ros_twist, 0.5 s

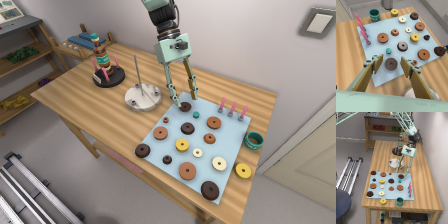R 811 -84 78, -27 -48 -84, -87 50 -1, 70. Camera 365 -294 567, 53 36 -76, 53 -85 -3

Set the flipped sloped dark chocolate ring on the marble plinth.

twist: {linear: {x: -0.001, y: 0.000, z: -0.030}, angular: {x: 0.00, y: 0.00, z: 0.00}}
gripper: {position: 0.070}
